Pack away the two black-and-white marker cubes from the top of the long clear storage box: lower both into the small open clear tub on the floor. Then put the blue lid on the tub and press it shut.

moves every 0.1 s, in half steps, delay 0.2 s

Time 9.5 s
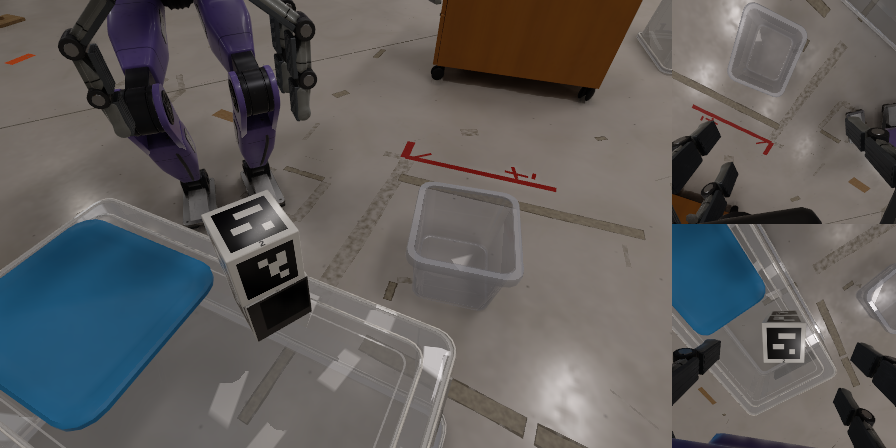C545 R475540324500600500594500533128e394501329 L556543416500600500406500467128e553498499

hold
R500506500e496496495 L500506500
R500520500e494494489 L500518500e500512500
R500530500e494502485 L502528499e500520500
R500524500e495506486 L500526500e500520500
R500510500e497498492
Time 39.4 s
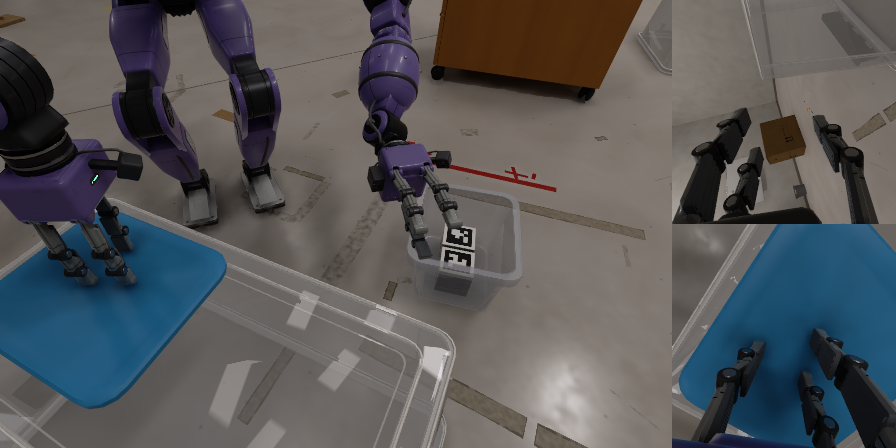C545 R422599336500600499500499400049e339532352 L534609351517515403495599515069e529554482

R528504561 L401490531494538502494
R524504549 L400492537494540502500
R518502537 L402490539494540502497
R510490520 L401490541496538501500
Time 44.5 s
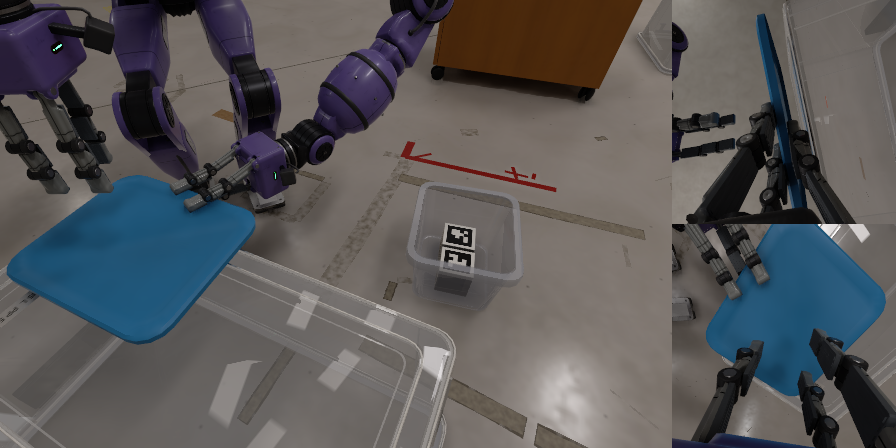C545 R424567344500600500500500400050e340517343 L443599364425500434500600500009e542550450

L566494491498462501500
L566496495498460501500
L570500500498460501500
L575498504498462501500
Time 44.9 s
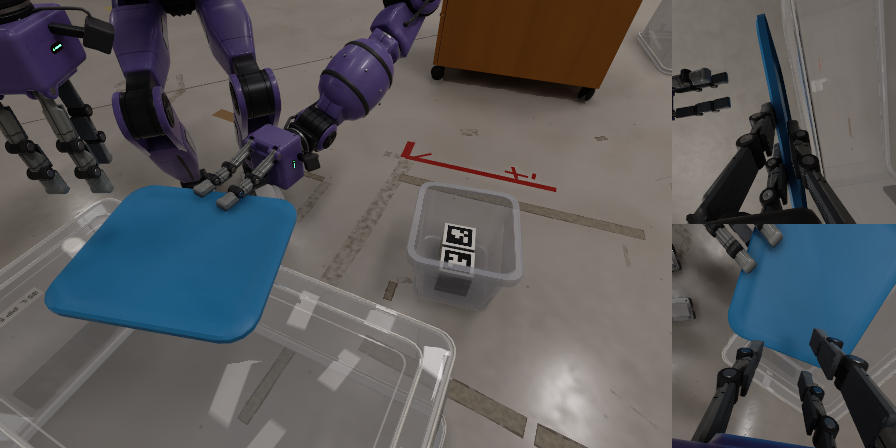C545 R424566344500600500500500400050e340517343 L456597361444500417500600500009e539552465

L578498511497462500500
L579500516499462498500e449508575
L580502520500462500500
L582500526498460501500
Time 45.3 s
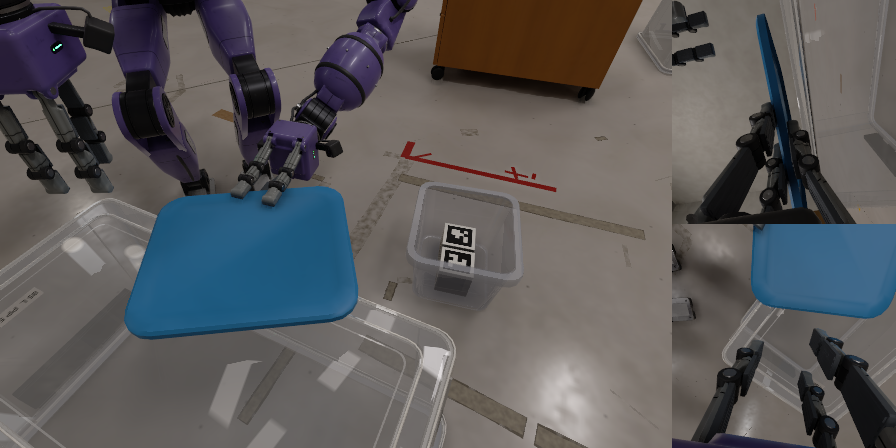C545 R424566344500600500500500400050e340517343 L472597362470500405500600500009e530554481

L582498533498460501500
L584500539497462500500
L584500545497462500500
L581500549500460500500
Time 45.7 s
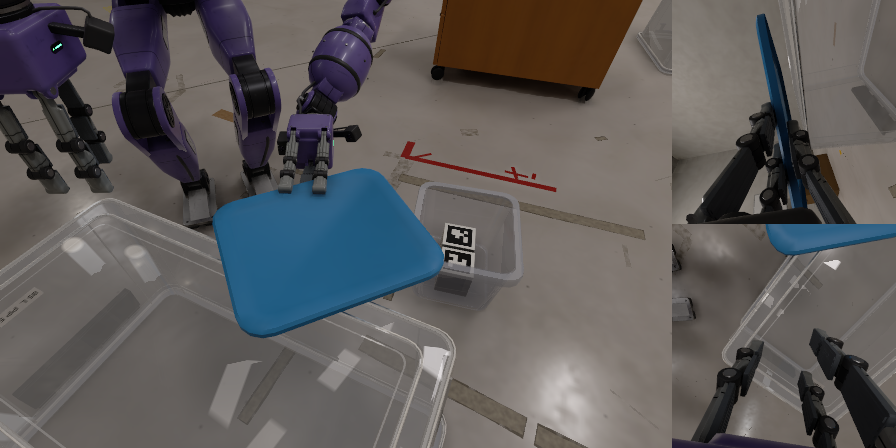C545 R424566344500600500500500400050e340517343 L489597368498501400499600501009e520554496

L579502556500460500500e439496548
L577506560499462498500
L569526559499466498500
L561546555500470500500
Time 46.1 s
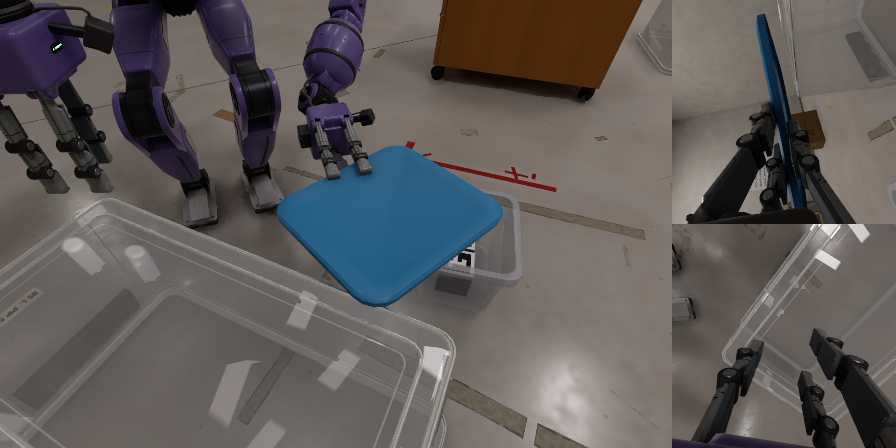C545 R424566344500600500500500400050e340517343 L507597378527501404499600500009e509553507

L550562550498474501500
L545572546500476500500
L542578546500476500500
L540576547500476500500
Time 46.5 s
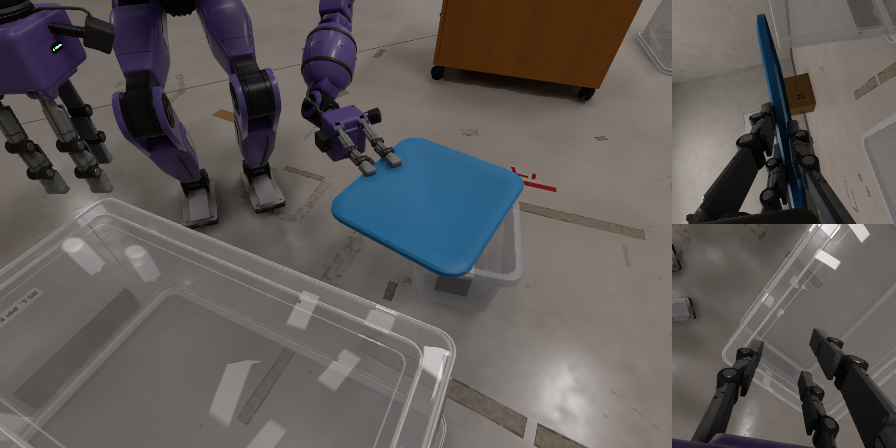C545 R424566344500600500500500400050e340517343 L521606390548500412499600500009e502554509

L537576550500478500500
L535576551500478500500
L534576552501478502500
L531572549501478502500
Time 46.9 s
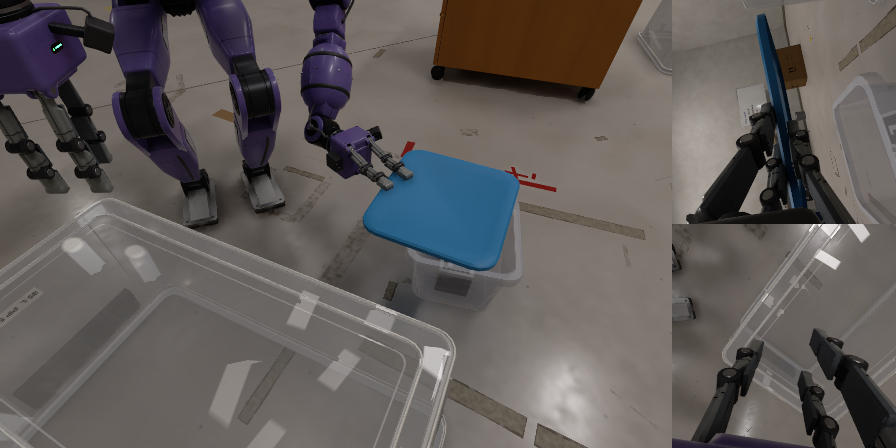C545 R424566344500600500500500400050e340517343 L530623400562499422500600499009e497559504

L527558540502484499500
L518540527502488499500
L509520516
hold
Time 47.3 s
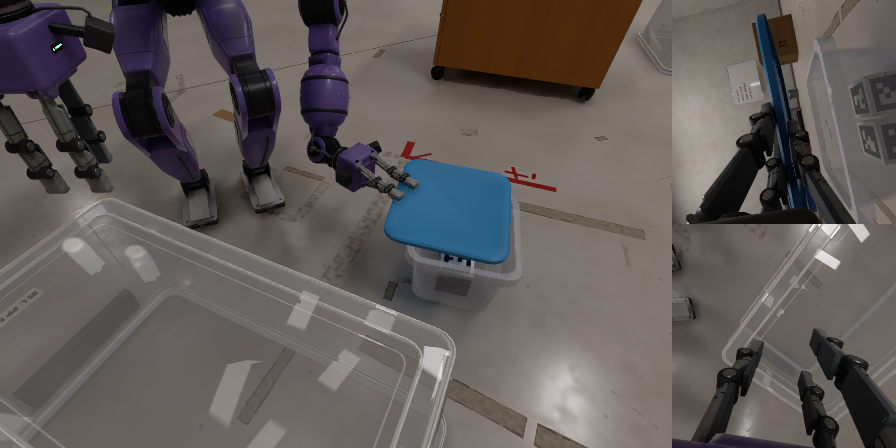C545 R424566344500600500500500400050e340517343 L537638411573499431500600499009e493565496

hold
hold
L500516497
L500532497
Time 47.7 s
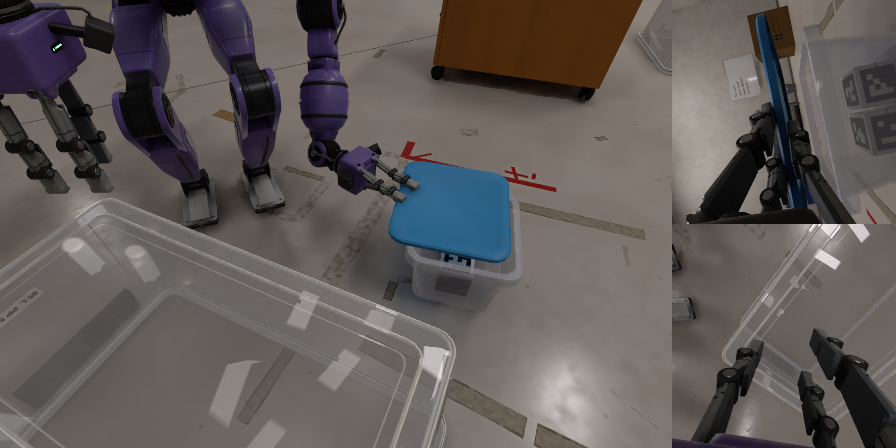C545 R424566344500600500500500400050e340517343 L538640413575500433500600500009e492566495

L499538498
L499534498
L502526499
L502518499
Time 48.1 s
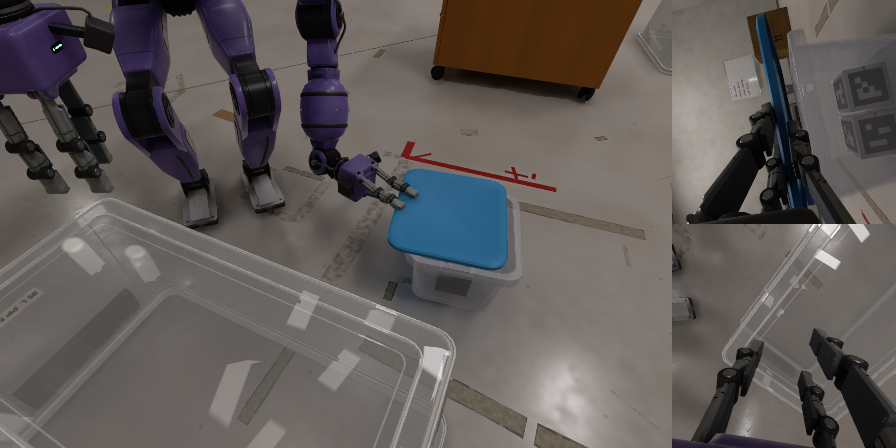C545 R424566344500600500500500400050e340517343 L538647412574500433500600499009e491569489

L500514500
L499512498500498500521
L500508500
hold
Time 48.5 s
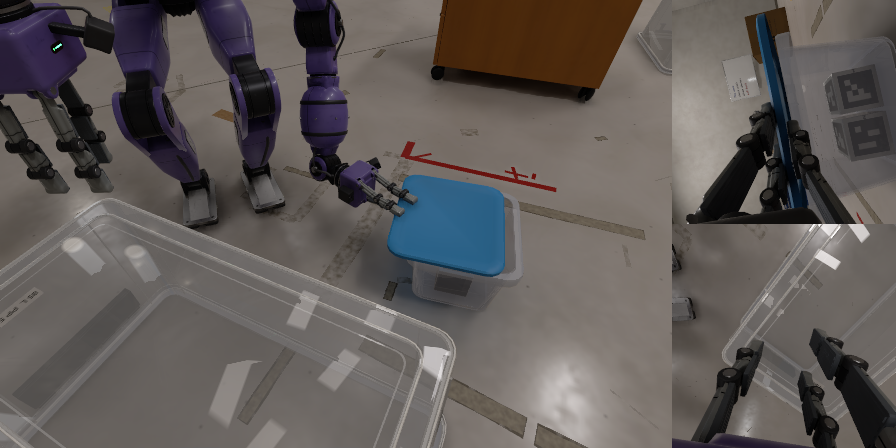C545 R424566344500600500500500400050e340517343 L538651412575500433500600500009e491572483

hold
hold
hold
hold
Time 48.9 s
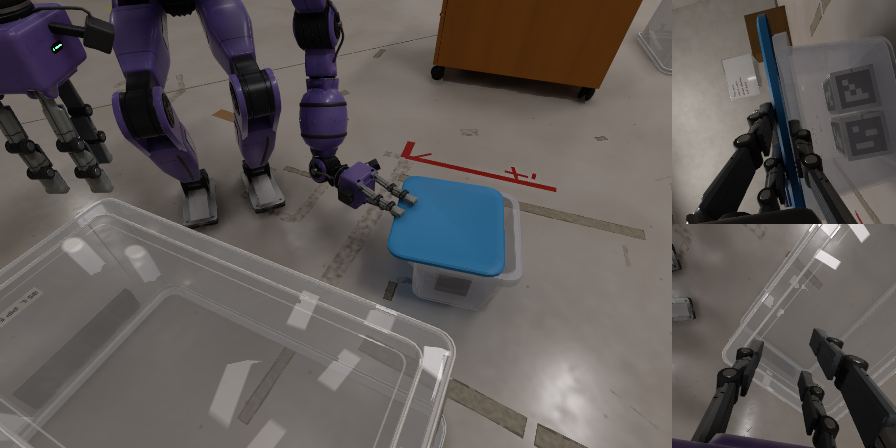C545 R424566344500600500500500400050e340517343 L538651412575500434500600500020e490572481

hold
L497500502500500500507
L484500515
L469500528500500500509
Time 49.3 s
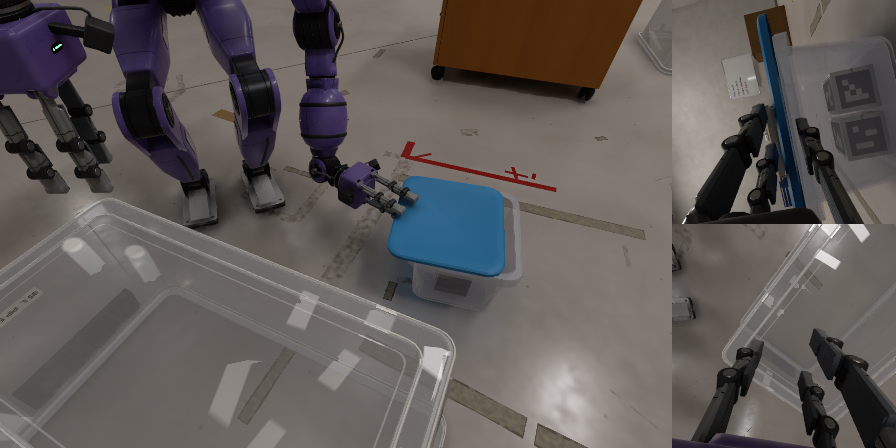C545 R424566344500600500500500400050e340517343 L538651412575500434500600500032e490572481

L459500538
L456500538500500500507
L467500530502500503500
L483498518506498508503e483486538
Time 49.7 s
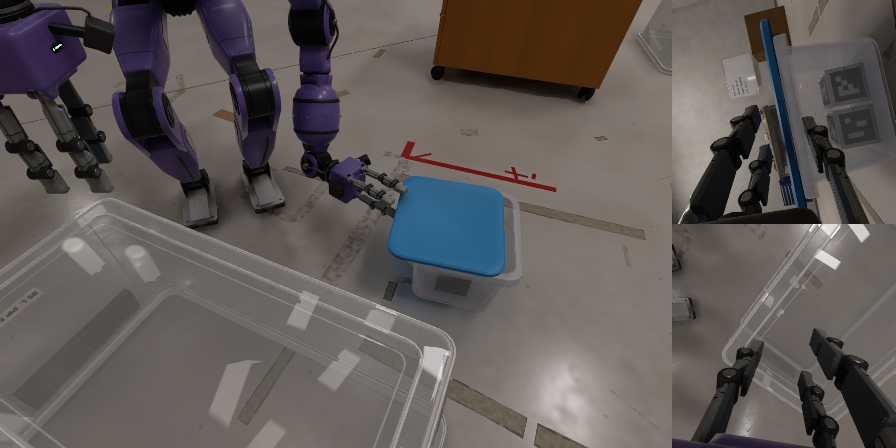C545 R424566344500600500500500400050e340517343 L531652419575500434500600500048e487571485

L497496502510494517500e487478552
L505494494514490525503
L513492490514490529500
L513492488516490531503
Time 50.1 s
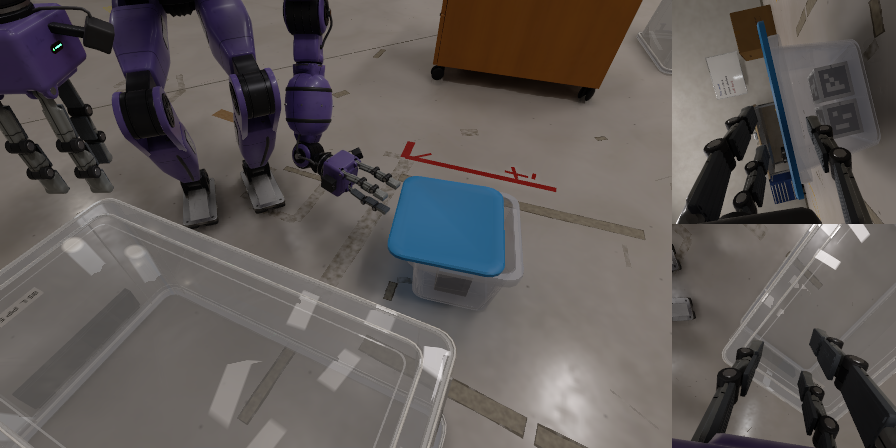C545 R424566344500600500500500400050e340517343 L528651421577511437490599506056e484568493

L513492488516490531500
L512492489516490528504
L512492489516490528500
L513492488514488529503
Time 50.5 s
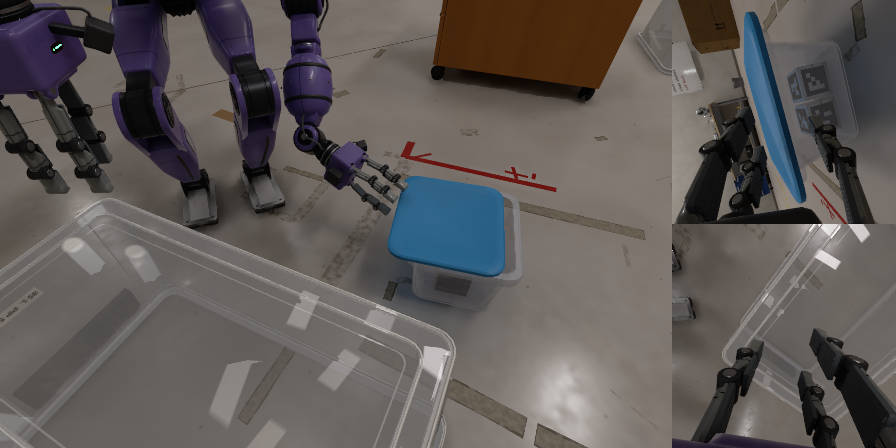C545 R424566344500600500500500400050e340517343 L531649419576536447467593516062e481562504

L515490486514488529500
L513490488516490528503
L513492488517490530500
L512494486516490531503
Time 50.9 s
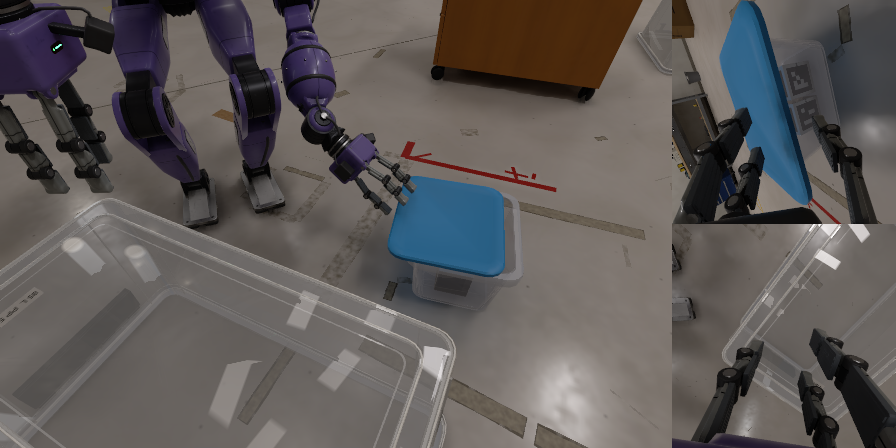C545 R424566344500600500500500400050e340517343 L534648416571556457448583522067e475561507

L510494487516490531500
L512494489517490530503
L510494487517490530500
L512494489517488532503
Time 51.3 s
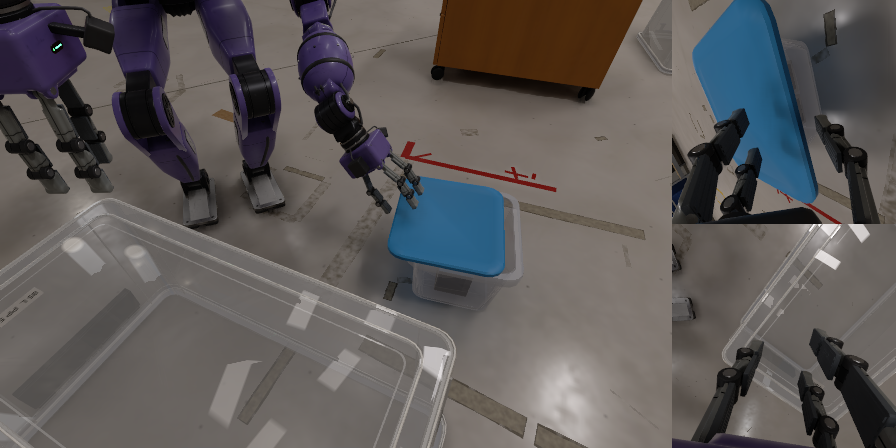C545 R424566344500600500500500400050e340517343 L536646413558577471428564527075e485561506

L512492489517488532500
L512492489516490528500
L508496494510494517500
hold
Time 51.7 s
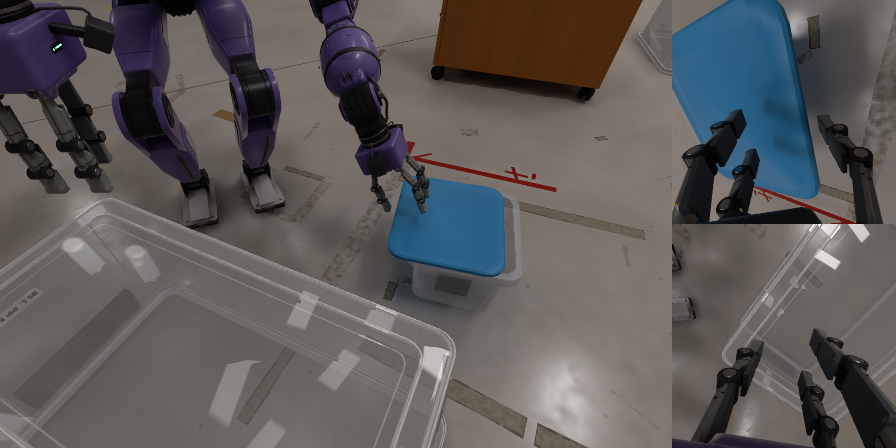C545 R424566344500600500500500400050e340517343 L539644410540591486414542527080e498562499

hold
hold
L505500496
L509500496
L515500496
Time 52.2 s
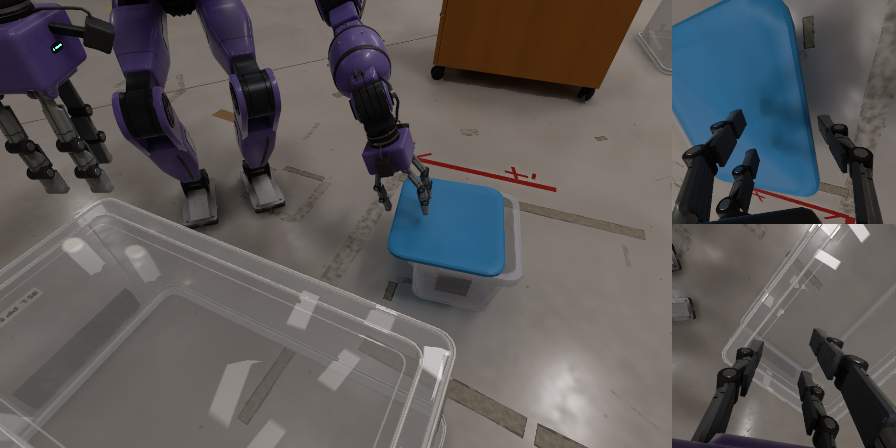C545 R424566344500600500500500400050e340517343 L539644410535593489411537527080e502563496

L516500495
L521500494
L527500492
L531500492
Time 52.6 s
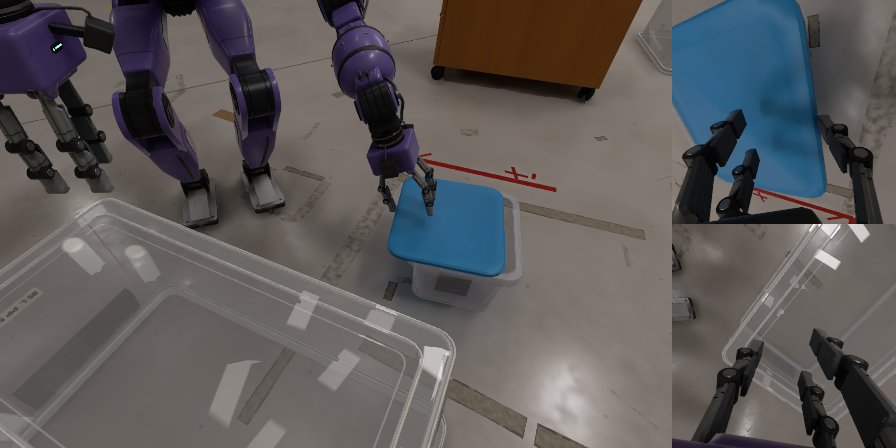C545 R424566344500600500500500400050e340517343 L542643409536593489411537527080e504563495

L531500492
L528500494
L521500494
L516500495
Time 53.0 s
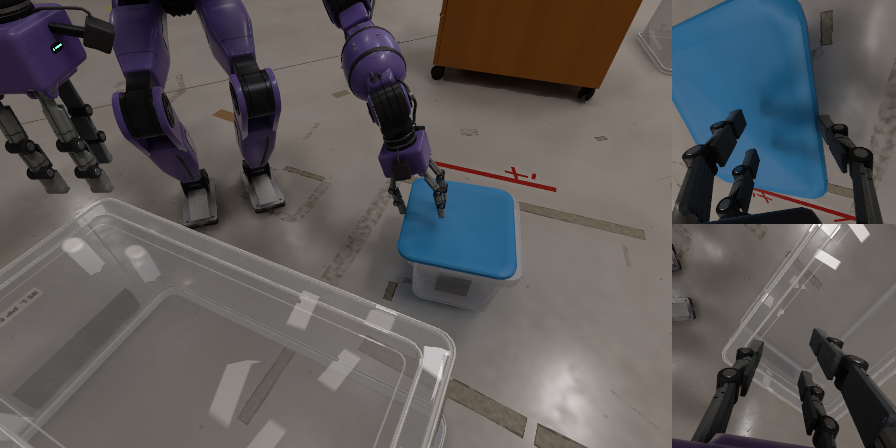C545 R424566344500600500500500400050e340517343 L548644407536593489411537526080e508562492

L512500496
hold
hold
hold
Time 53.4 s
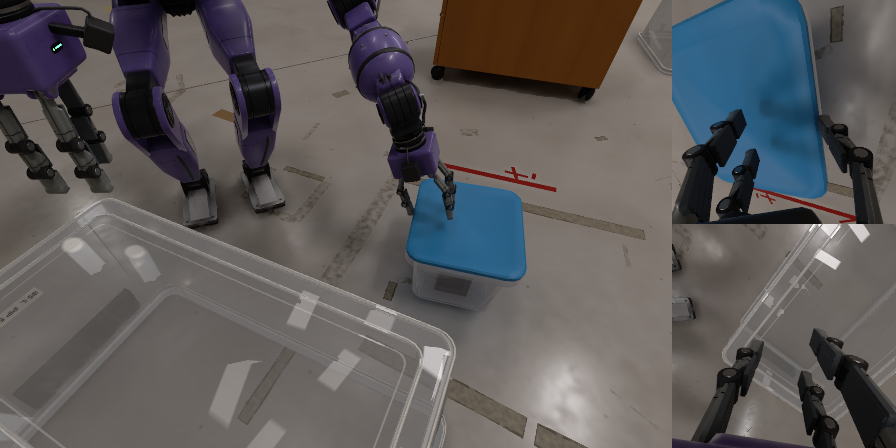C545 R424566344500600500500500400050e340517343 L552644406536593489411537526080e510562491

L500500500
L497494502
L490488503
L491474502501500502497
L503460500502500503500
L528466494504500512487
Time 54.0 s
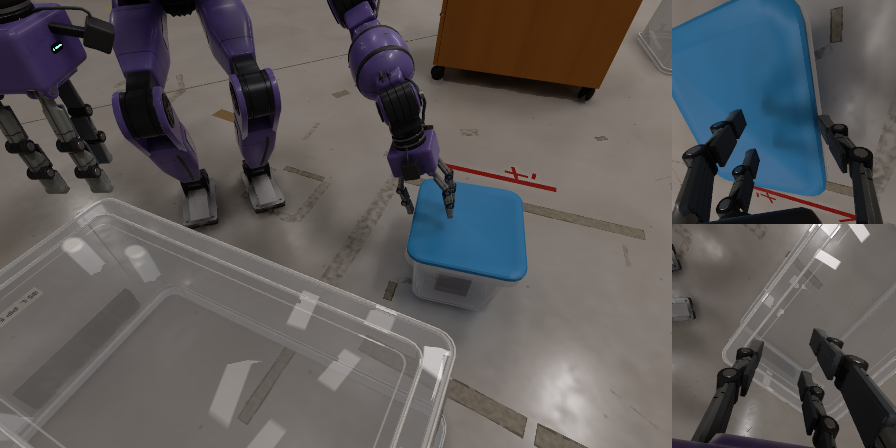C545 R424566344500600500500500400050e340517343 L551642406536593489411537526080e510562492

L555490487506500525500
L572508479510500533477
L575512477512500536500
L567514480510500533493
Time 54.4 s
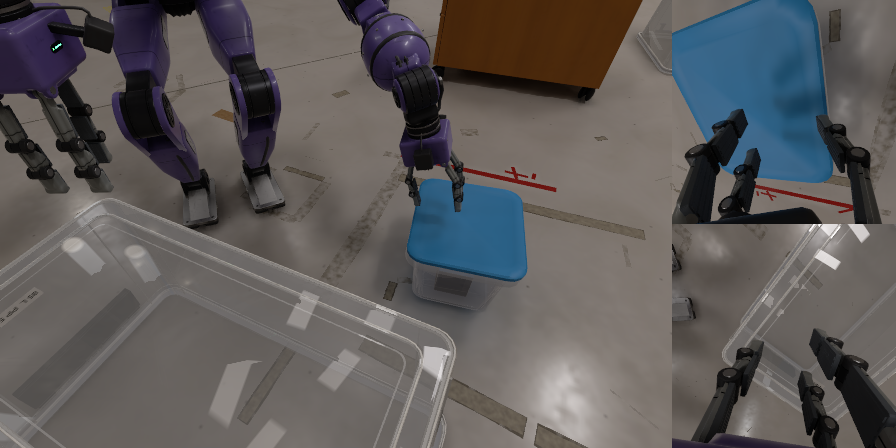C545 R424566344500600500500500400050e340517343 L557637405527596492408528527071e518559489

L555522484506500525500
L536526491504500515500
L516524495502500506500
L503522500
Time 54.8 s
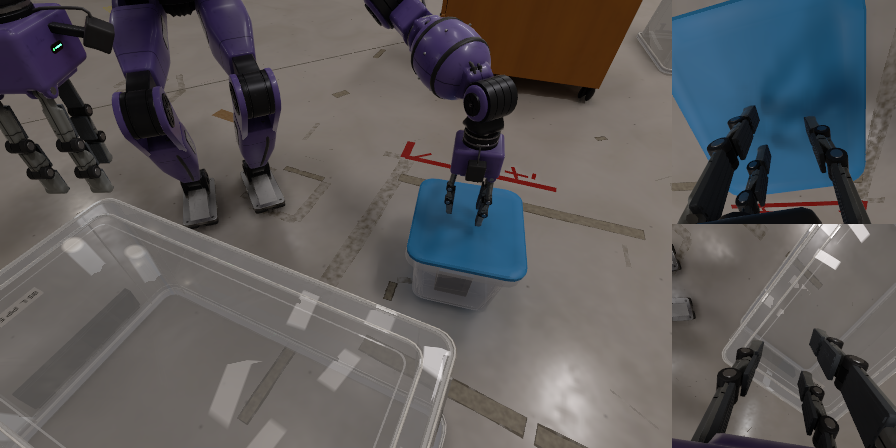C545 R424566344500600500500500400050e340517343 L571641400503600499404503529050e531556472

L500518500
L500516500
L500516500
L497522500
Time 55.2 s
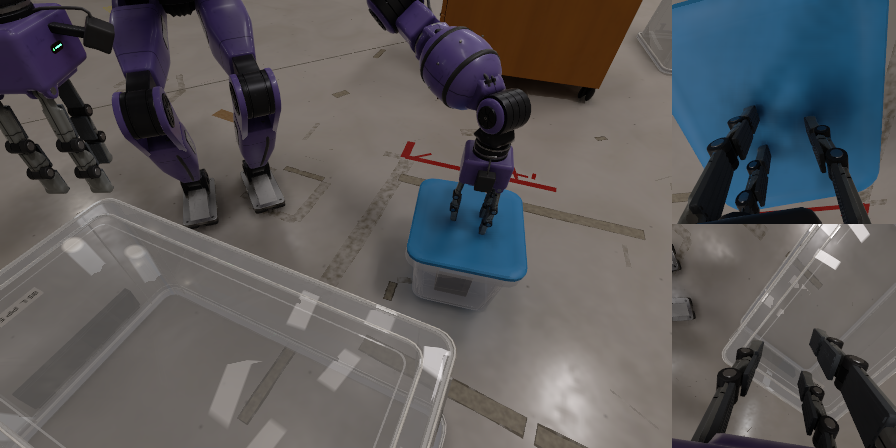C545 R424566344500600500500500400050e340517343 L573645400500600500404500529050e532557468

L497530500
L496532501
L496532501
hold
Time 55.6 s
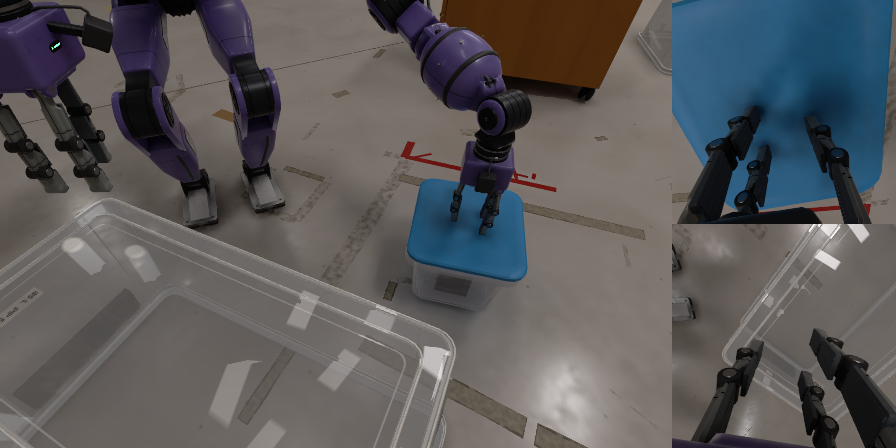C545 R424566345500600500500500400050e340517343 L574645400500600500404500529051e532557467

hold
L496508501499500498511
L498482501499500498520
L512442503
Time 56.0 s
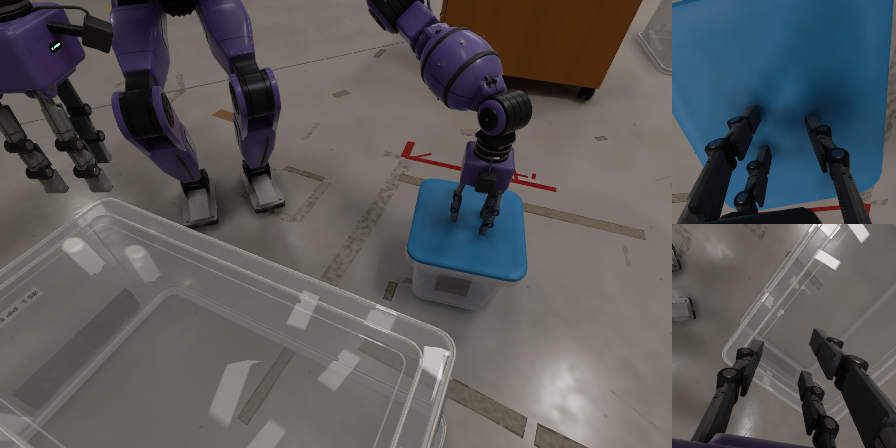C545 R424566345500600500500500400050e340517343 L574645400500600500404500529051e532557467

L528408504500500500530
L538400507e530466517
L542402509501500502511e531466514
L544402509e534462512
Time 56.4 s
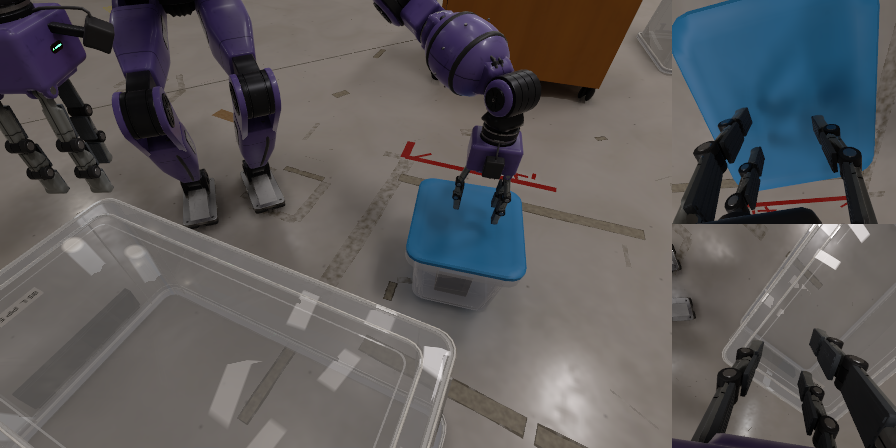C545 R424566344500600500500500400050e340517343 L576634400500600500404500529076e535553471

L540408507500500500504
L532428506
L521452504
L511476502
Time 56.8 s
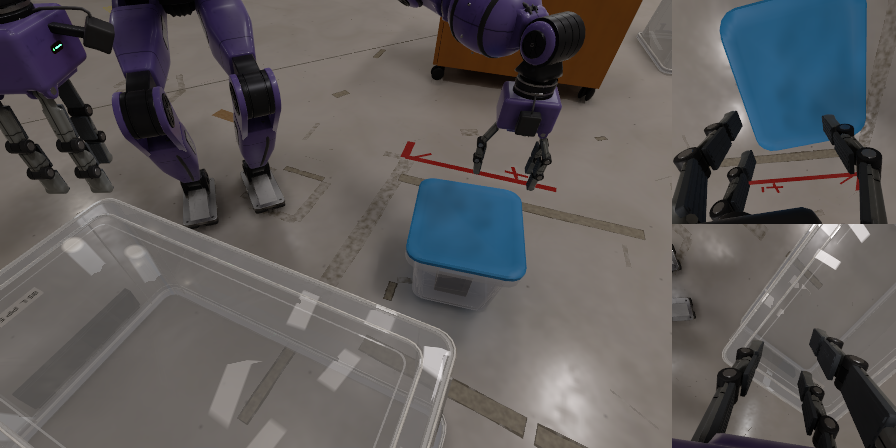C545 R424566344500600500500500400050e340517343 L585614402500600500404500529090e542546474

hold
hold
hold
hold
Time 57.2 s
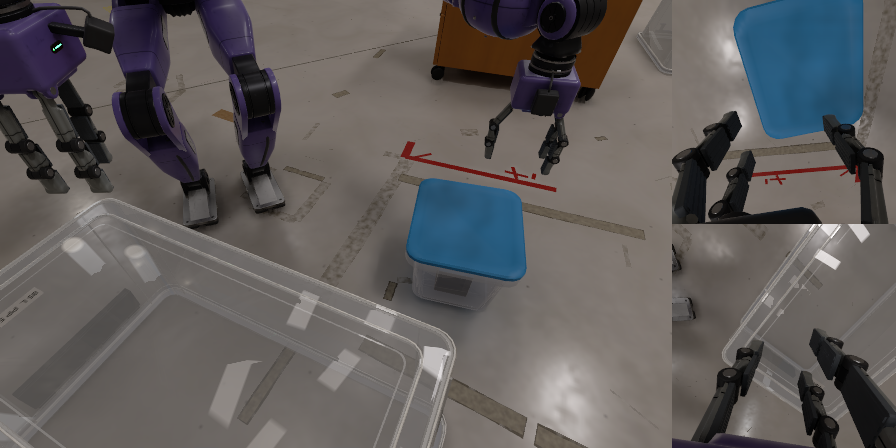C545 R424566344500600500500500400050e340517343 L588607402500600500404500529090e545543474

hold
hold
hold
hold
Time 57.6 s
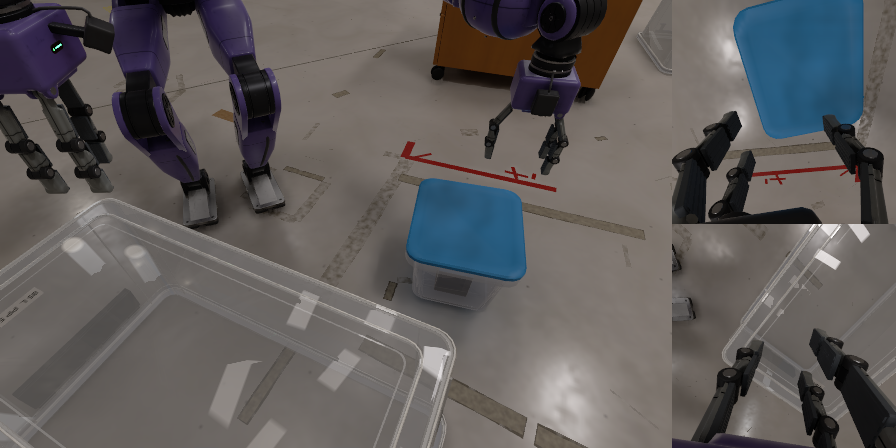C545 R424566344500600500500500400050e340517343 L588607402500600500404500529090e545543474

hold
hold
hold
hold
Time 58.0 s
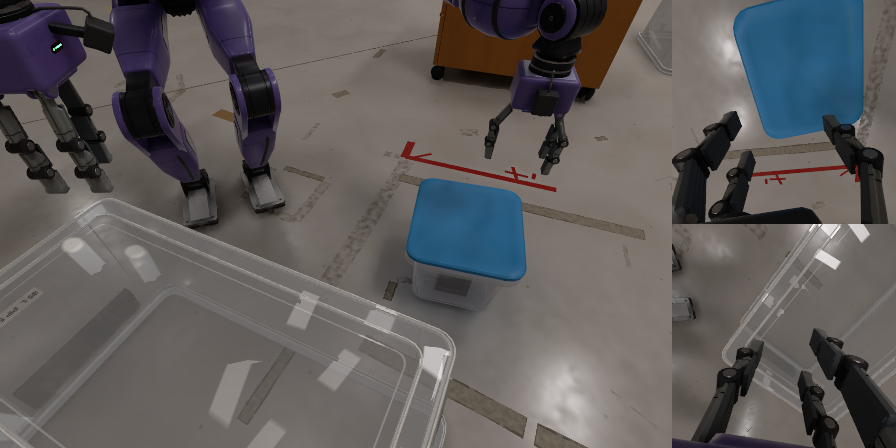C545 R424566344500600500500500400050e340517343 L588607402500600500404500529090e545543474

done
